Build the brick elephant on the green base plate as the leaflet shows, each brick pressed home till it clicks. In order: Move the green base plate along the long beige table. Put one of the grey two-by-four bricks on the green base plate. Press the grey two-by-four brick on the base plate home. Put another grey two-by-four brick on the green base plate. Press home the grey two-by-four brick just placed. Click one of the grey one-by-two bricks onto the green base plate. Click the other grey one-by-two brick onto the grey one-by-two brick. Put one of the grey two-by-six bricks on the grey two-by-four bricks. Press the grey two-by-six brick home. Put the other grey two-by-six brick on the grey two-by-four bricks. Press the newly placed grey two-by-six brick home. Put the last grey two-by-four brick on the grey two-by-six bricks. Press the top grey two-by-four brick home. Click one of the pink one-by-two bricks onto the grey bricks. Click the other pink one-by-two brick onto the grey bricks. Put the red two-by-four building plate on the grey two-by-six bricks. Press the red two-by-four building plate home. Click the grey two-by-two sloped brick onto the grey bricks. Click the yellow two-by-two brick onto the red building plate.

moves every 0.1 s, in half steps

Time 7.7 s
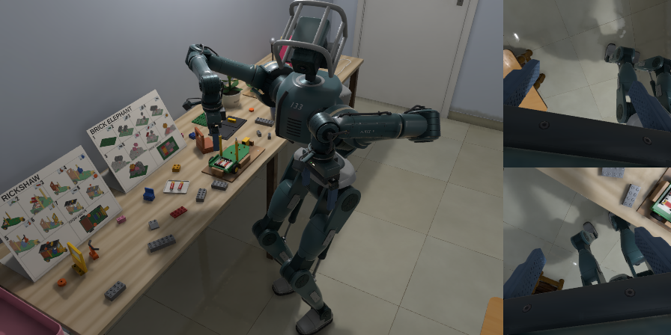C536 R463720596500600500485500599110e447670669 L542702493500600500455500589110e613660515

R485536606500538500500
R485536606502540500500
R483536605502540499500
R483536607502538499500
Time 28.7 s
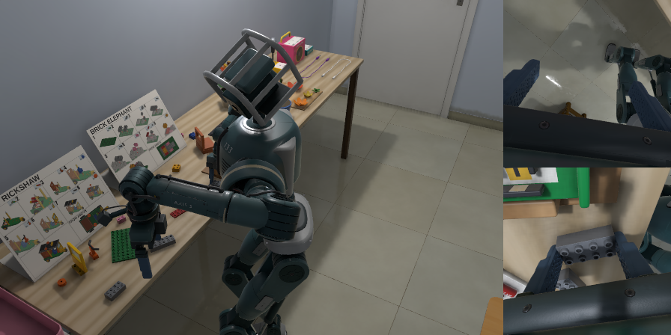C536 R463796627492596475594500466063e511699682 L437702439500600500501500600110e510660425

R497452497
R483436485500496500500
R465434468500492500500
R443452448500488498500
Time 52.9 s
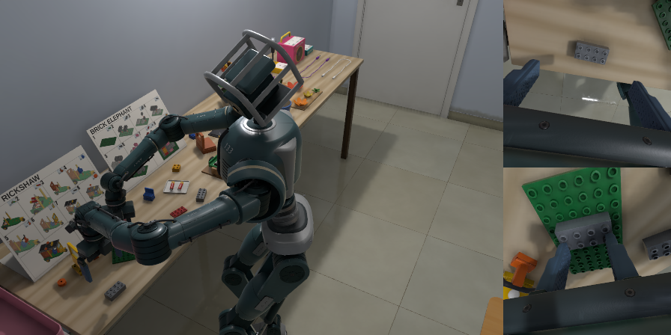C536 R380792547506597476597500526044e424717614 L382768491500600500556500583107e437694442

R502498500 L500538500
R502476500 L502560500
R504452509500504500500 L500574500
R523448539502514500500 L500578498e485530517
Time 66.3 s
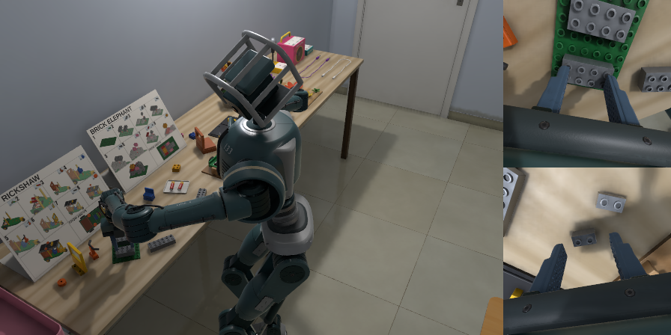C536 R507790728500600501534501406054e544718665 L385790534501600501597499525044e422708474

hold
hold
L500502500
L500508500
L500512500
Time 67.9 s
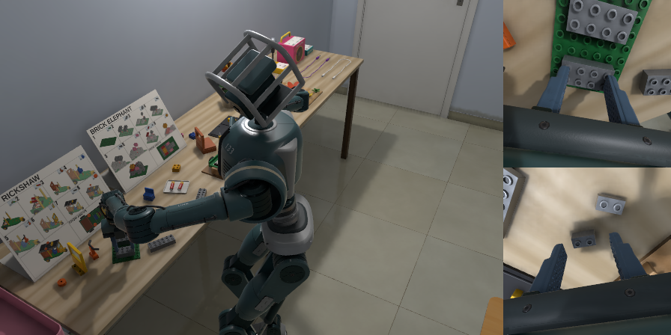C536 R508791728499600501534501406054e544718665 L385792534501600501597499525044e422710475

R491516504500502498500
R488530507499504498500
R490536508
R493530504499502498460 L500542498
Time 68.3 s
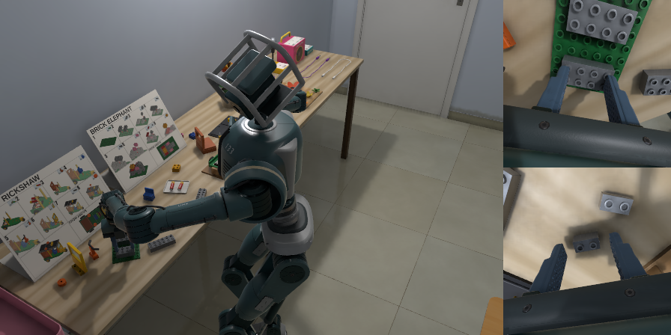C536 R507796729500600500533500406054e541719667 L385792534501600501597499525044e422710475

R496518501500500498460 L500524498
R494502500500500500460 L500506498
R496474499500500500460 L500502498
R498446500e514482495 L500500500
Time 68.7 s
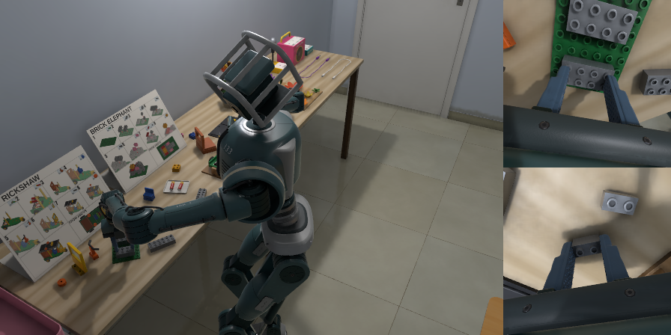C536 R506796729501600500532499405031e541719667 L385792534501600500597499525043e422710475

R500416498e518474494 L500492500
R500398498e520464493 L504478499
R499388496e517458496 L519454488
R494388492500498500500e513460499 L540440479
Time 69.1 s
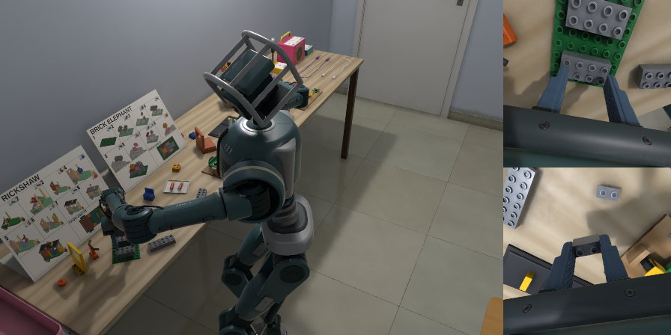C536 R506776729501600500532500405031e545713666 L386787533501600501597499525044e422707472

R483392479500496500500e511466499 L559438470
R471402461498492500500e512470495 L573446465
R458424440498488500500e512480493 L578452462498500500500
R446448422498484500500e513490491 L580456461498500500506
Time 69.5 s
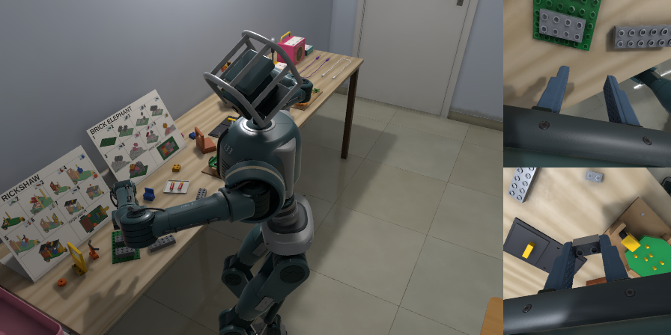C536 R500756722501600500537500407031e548706665 L400775526500600500597500525044e426698459

R438472412500482500500e508498494 L578462462
R433486408500482500500e505498495 L571470465
R431494406498480500500e502480500 L552488474
R430496403498480501500e492476508 L533506486
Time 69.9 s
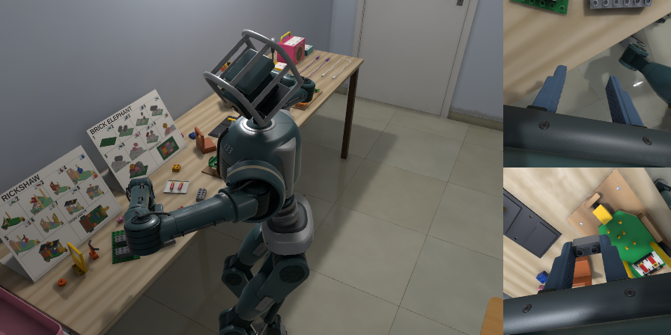C536 R487751703501600501549500413031e549704664 L414769519500600500597500525050e432694449

R430498403498480501500 L514512493
R430496403498480501500
R429498405498480500500
R429500405498480500500e454502534
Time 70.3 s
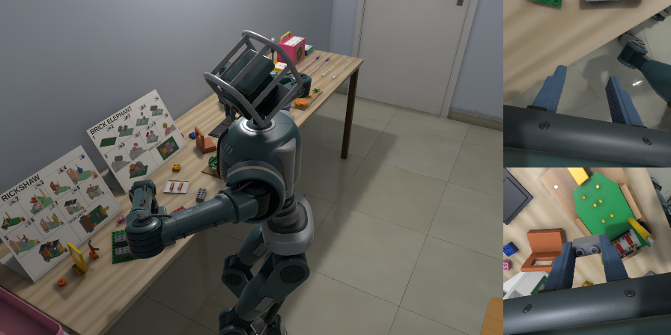C536 R473750684501600501561500421031e545702667 L416770519500600500597500525050e432695448

R429502405498478501500e445504536
R431506408500474502500e435502537
R429510407500472502500e424494540
R428516409498470500500e409494541
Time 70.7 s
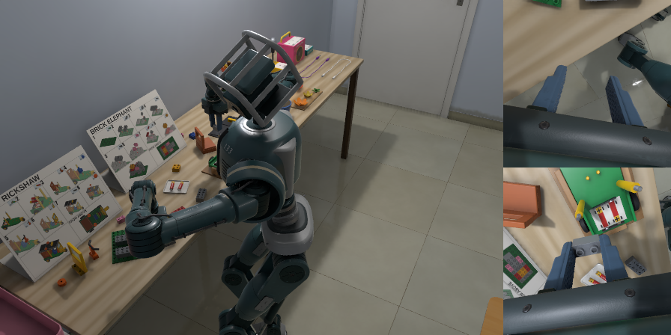C536 R458751664500600501574500433031e531701675 L416770519501600500597499525050e432695448

R428520409498468500500e397494538
R428522411498466501500e389494529
R430526412498464501500
R430528412500462502500
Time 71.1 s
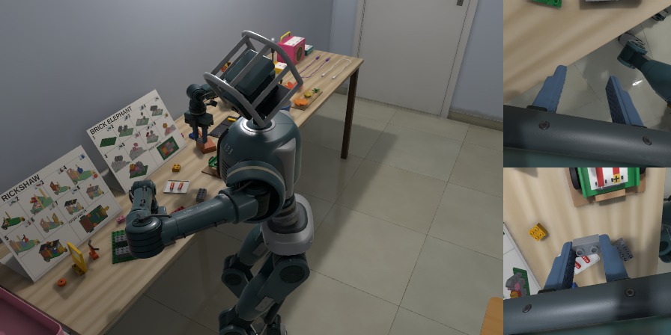C536 R443755646501600500588499453031e508700682 L416770519501600500597499525050e432695448

R430530412500462500500
R429530414498464500500
R429530414498466501500
R430528412500468502500
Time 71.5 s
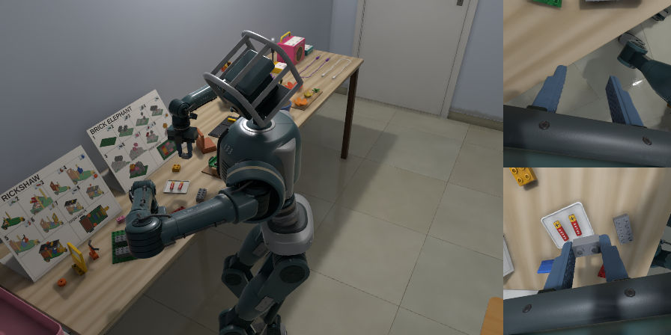C536 R429762628501600500597499478031e481701681 L416770519501600500597499525050e432695448

R430528410500470502500e379504458 L502500500
R430528410498472501500
R432528410498476501500
R435528409500480500500
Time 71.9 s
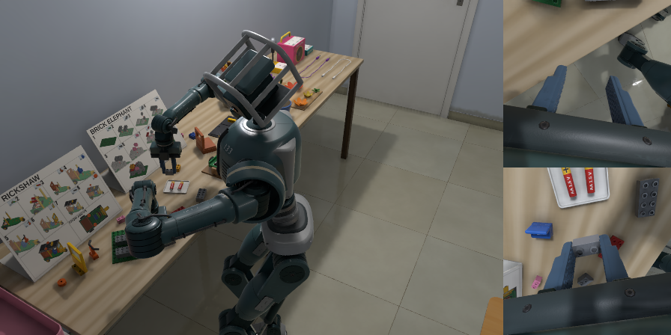C536 R414768609501600500600499498031e456703670 L416770519501600500597499525050e432695448

R435526409500482502500
R435526409500484502500
R437526409498486501500
R437528409498488500500
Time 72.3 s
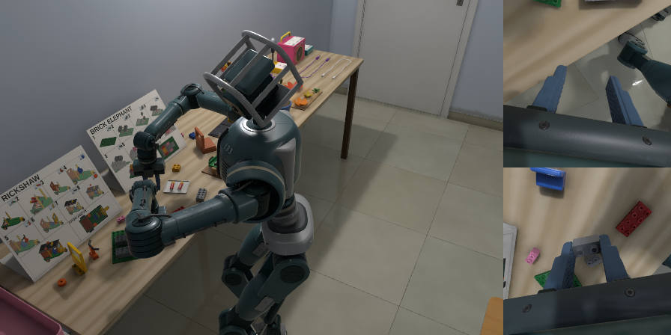C536 R401773590501600500600499510031e438707653 L416770519501600500597499525050e432695448

R435528409500488502500
R435528409500486502500
R438530412500486502500
R441534417500488502500
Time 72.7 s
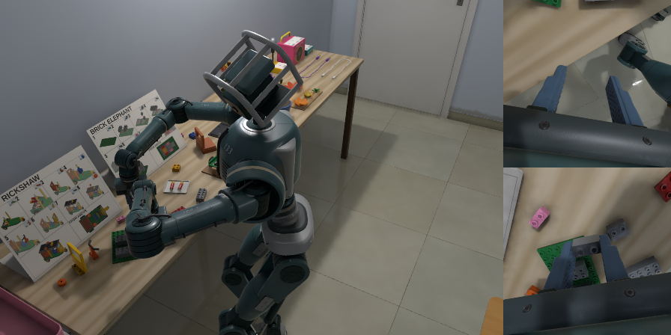C536 R387779571501600500598499519031e427711633 L416770519501600500597499525050e432695448

R448544429500490502500
R457552442500492500500
R472554464
R487548486500498502500
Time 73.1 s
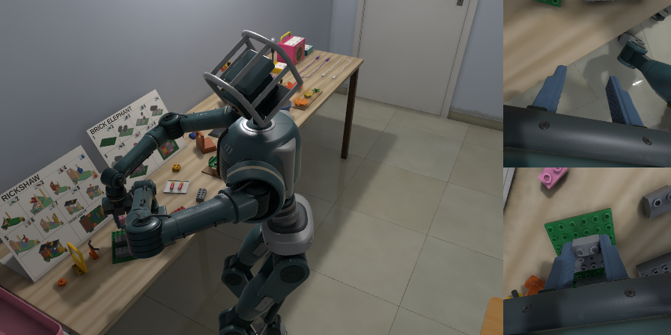C536 R379789559501600501597498525031e423717615 L416770519501600500597499525050e432695448

R496530501
hold
hold
hold
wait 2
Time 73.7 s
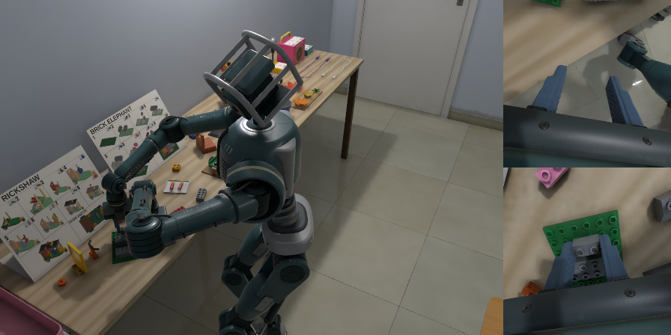C536 R378793559500600500597500525031e424719614 L416770519501600500597499525050e432695448

R496500501
R491502502500502500500
R493504502
R498506501
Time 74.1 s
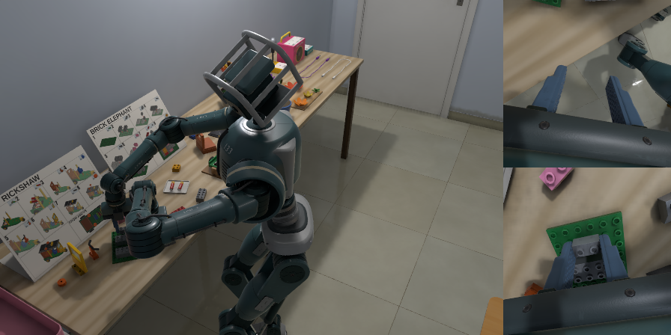C536 R377793559500600500597500525031e424719614 L416770519501600500597499525050e432695448

R500508500
R500512500
R500518500
R500522500
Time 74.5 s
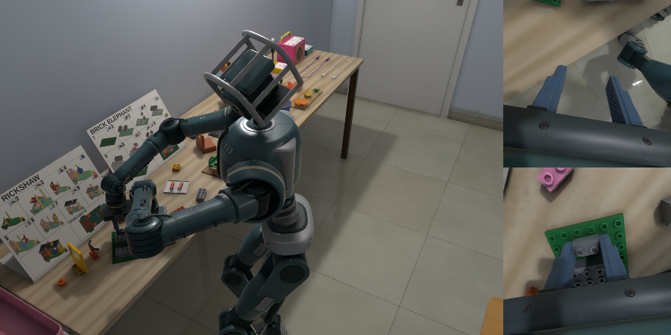C536 R377795559500600500597500525031e424720613 L416770519501600500597499525050e432695448

hold
hold
R500510500
R500504500
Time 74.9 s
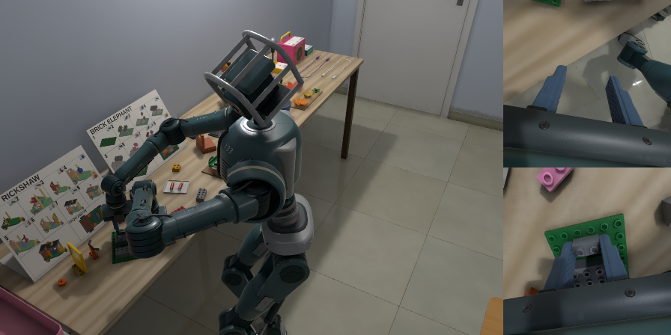C536 R377795559500600500597500525031e424720613 L416770519501600500597500525050e432695448

L498500500
hold
hold
hold
R500500500
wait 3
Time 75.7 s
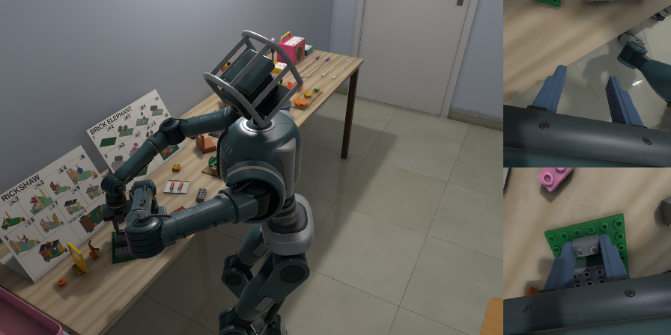C536 R377795559500600500597500525031e424720613 L416770519501600500597499525050e432695448

R500500500500500500510
R500500500500500500507
hold
hold
hold
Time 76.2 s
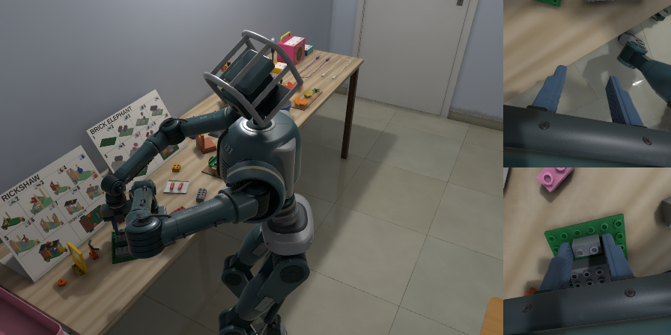C536 R377795559500600500597500525038e424720613 L416770519501600500597499525050e432695448

R500482500
R501456502
R514436518
R531430539500502500500
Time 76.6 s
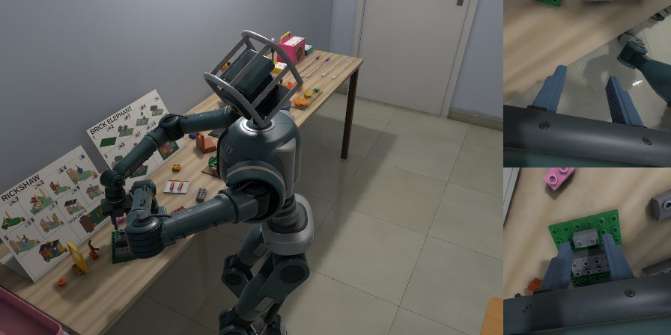C536 R378788560500600500597500525038e424716617 L416770518501600500597499525050e432695448

R549438560
R562452572500504498500
R570464580500504498500
R572468582500504498500
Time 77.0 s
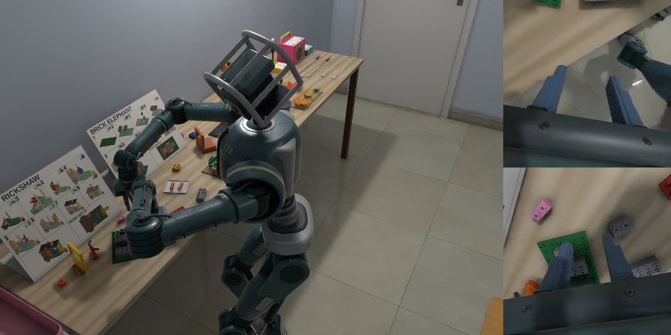C536 R390777574500600500597500522038e428710637 L416770519501600500597499525050e432695448

R571468584500504498500
R572468582500504498500
R572470582500504498500
R572470582500504500500
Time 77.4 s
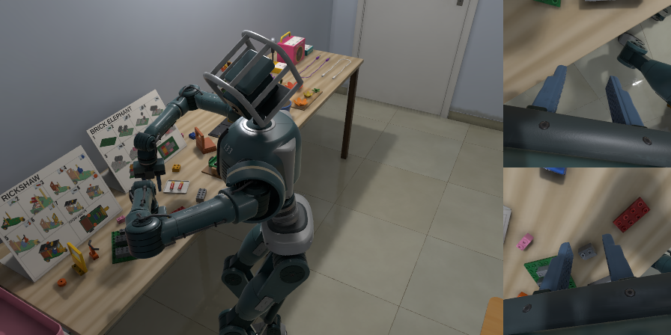C536 R405770591500600500598500520038e440706656 L416770519501600500597499525050e432695448

R571470584500504500500
R573472585500506498500
R574474583
R574474583500504498500
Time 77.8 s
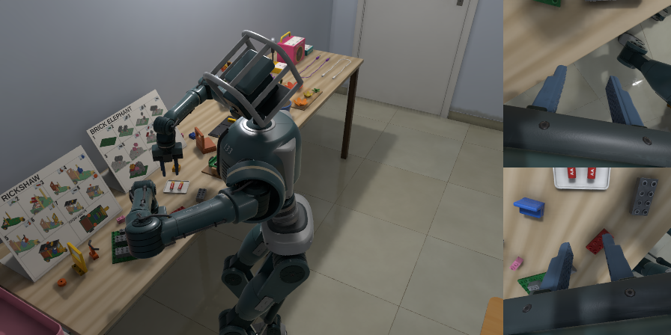C536 R420764608500600500599500516038e459703672 L416770519501600500597499525050e432695448

R574476583502506499500
R576478583502506499500
R576480583500506498500
R576480583500506498500
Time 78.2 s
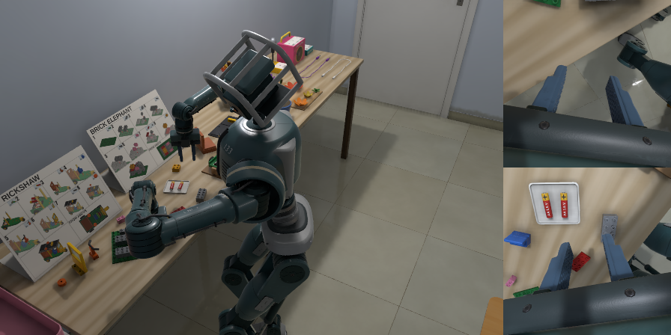C536 R435759625500600500599500512038e484701681 L416770519501600500597499525050e432695448

R576480583500506498500
R578482582e647498497
R578482582500506498500e647502482
R576482582502506499500e640506470
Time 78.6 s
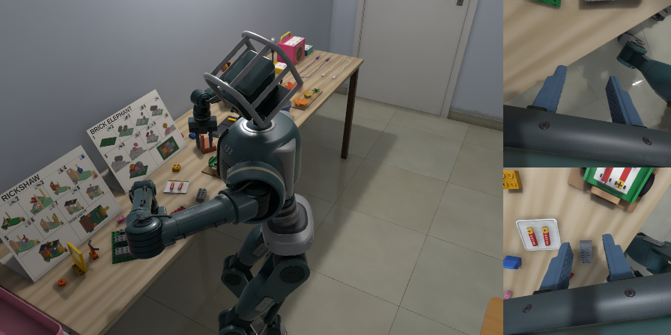C536 R452755641500600499600500508038e515700681 L416770519501600500597499525050e433695448

R576482583502506499500e631506455
R576486583500506498500e623508447
R576490583500506498500e610504442
R576494583500506498500e594504439
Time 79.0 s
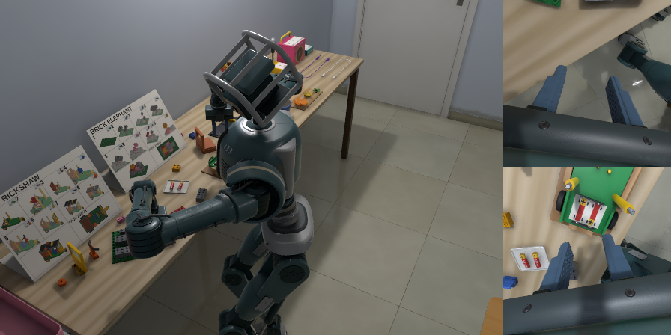C536 R465752656500600499600500505038e541701670 L416770519501600500597499525050e432695448

R575496587e577502441
R573498587500504498500e561502448
R571504586502506500500e547500452
R571508586e540502459
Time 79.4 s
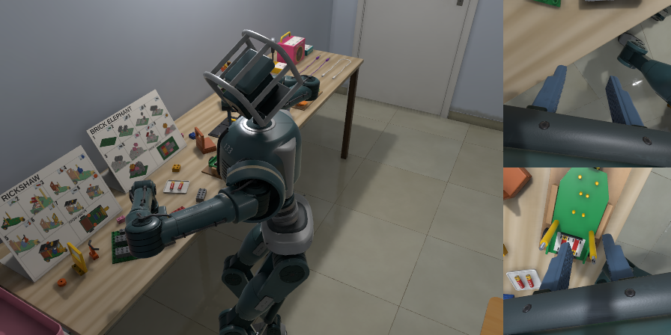C536 R482752676500600499600500501038e555702659 L416770519501600500597499525050e432695448

R570510588502504499500e526502470
R570512588500504498500e515502481
R568512588500504500500e507500489
R568514588500504500500e503502495
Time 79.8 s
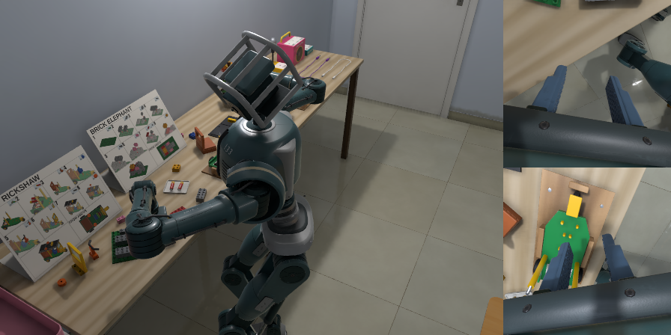C536 R497755694500600499600500498038e559702654 L416770519501600500597499525050e433695448

R566514587502504499500e500500500
R566518587502504499500e494506507
R563534582500504500500
R557552577500504500500
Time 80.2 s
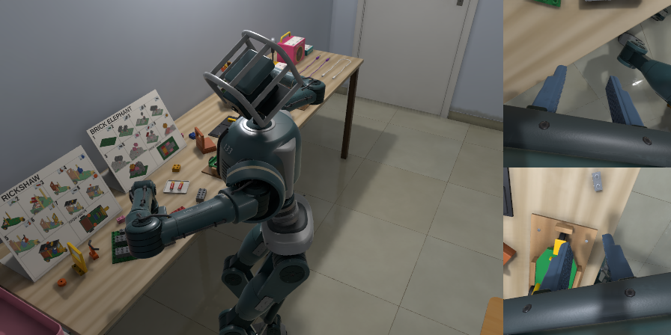C536 R511759712500600499600500495038e558704655 L416770519501600500597499525050e432695448

R544576561
R530592543502502499500e484534513
R514602524e486546507
R505602512e486544505
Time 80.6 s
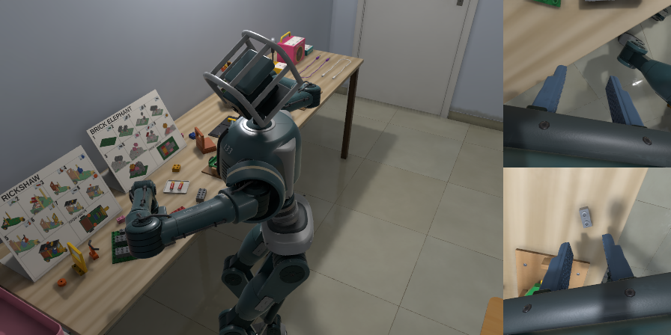C536 R519777721501600499600499493038e555710658 L416770519501600500597499525050e432695448

R499584504e486536507
R498562501
R498534501
R500512500
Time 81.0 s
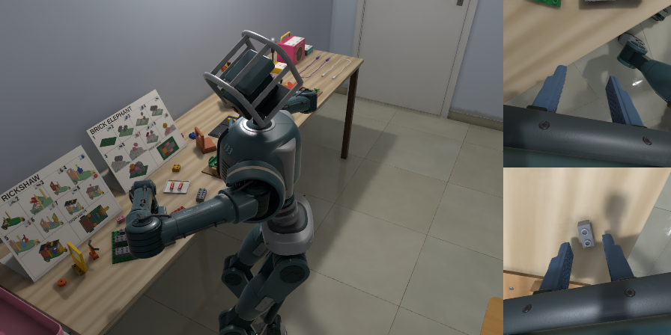C536 R519791722501600499600499493038e552716659 L416770519501600500597499525050e432695448

hold
hold
R499514504
R500528506501500502500
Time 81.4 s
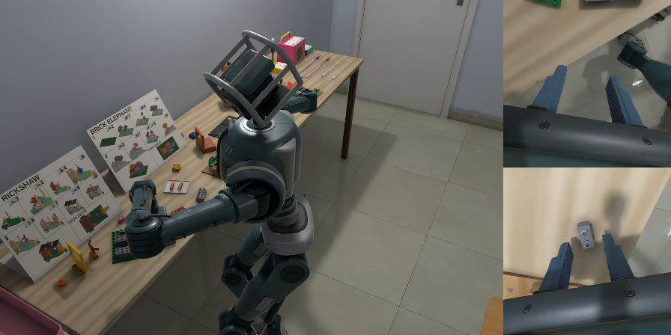C536 R519792722501600500600499493038e552716659 L416770519501600500597499525050e432695448

R501534504
R501528502
R500516502
hold
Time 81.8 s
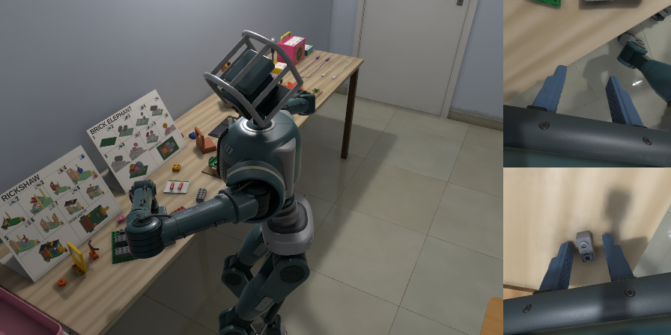C536 R519798723500600500600500493038e551719659 L416770519501600500597499525050e432695448

hold
R500500498500500500462
hold
R500500500
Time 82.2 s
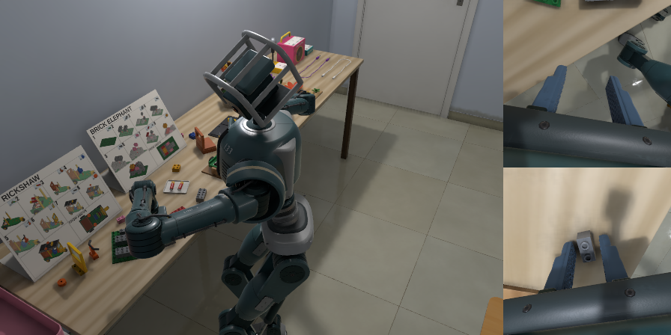C536 R519798723500600500600500493025e551719659 L416770519501600500597499525050e432695448

hold
hold
hold
R500496500
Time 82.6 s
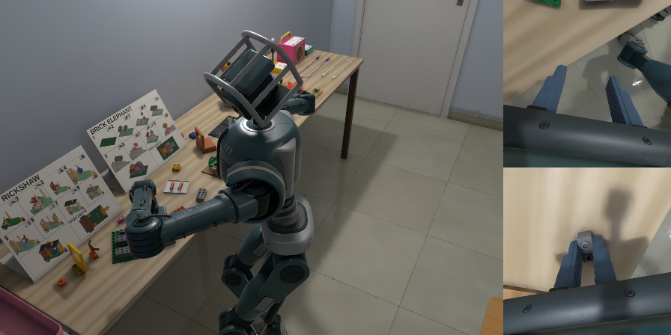C536 R519798723500600500600500493015e551719659 L416770519501600500597499525050e432695448

R500474500e504494499
R500446500e512480495
R500416498e516466496
R500396498e518454494
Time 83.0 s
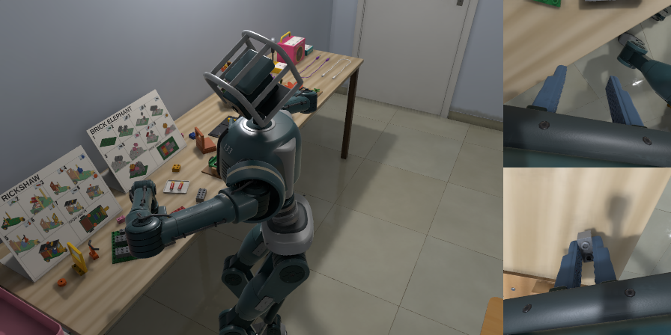C536 R519788723500600501600500493015e553715658 L416770519501600500597499525050e432695448

R499388498e516452494
R497386495498498500500e511452497
R487388486498494500500e509454496
R476394473498490500500e510460492
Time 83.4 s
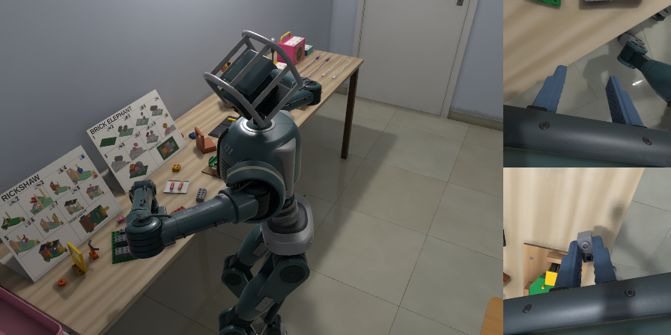C536 R518764722500600500600500495015e556705657 L416770519501600500597499525050e432695448

R459414452500482500500e511468490
R443436434500476500500e511478488
R429462422498470500500e508490492
R424484417498468500500e503498497
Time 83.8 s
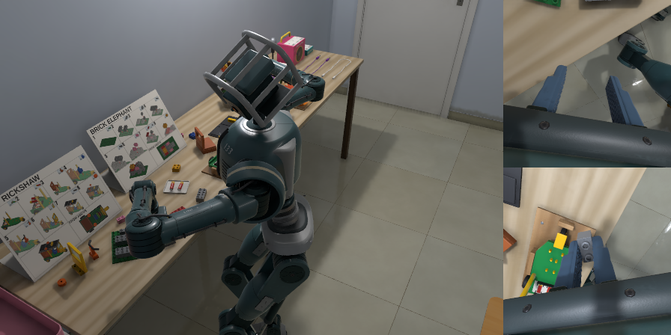C536 R507750710500600501599500511015e558700655 L416770519501600500597499525050e432695448

R421496414498468500500e497502503
R422498412500468502500e494502507
R422498412500468502500e486502515
R422500412498466501500e477502525
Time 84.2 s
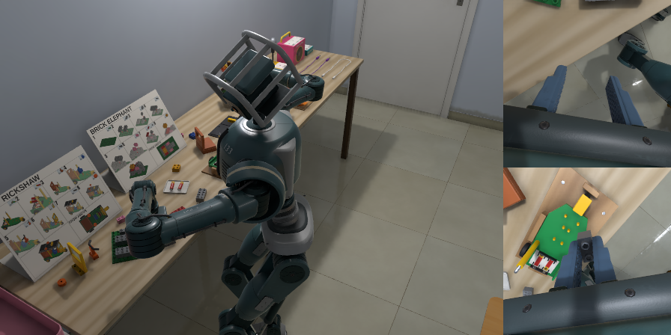C536 R491749692500600501594500533015e557700656 L416770519501600500597499525050e432695448

R419502413498466500500e468500535
R422504412498468500500e458500541
R422508412500470500500e449498547
R423512412500470502500e440500549
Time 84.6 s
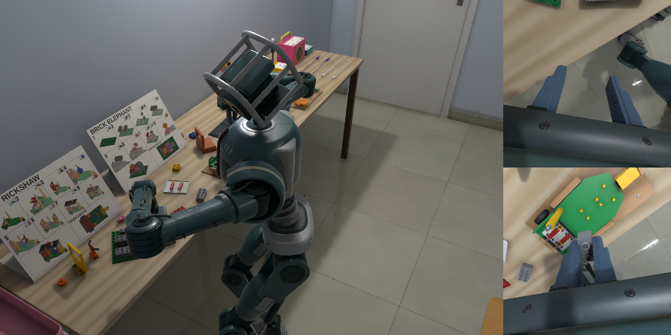C536 R475749674500600501584499554015e549700664 L416770519501600500597499525050e432695448

R423516414498470501500e428500554
R423520412498472501500e414500554
R423524412500474502500e399500555
R425528413500474502500
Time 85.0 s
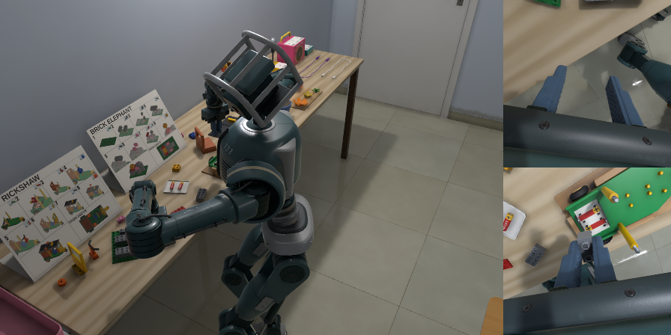C536 R459753655500600501571500570015e531700676 L416770519501600500597499525050e432695448

R427530415498476501500
R427534415498476500500
R427534415500476500500
R427532413500476502500
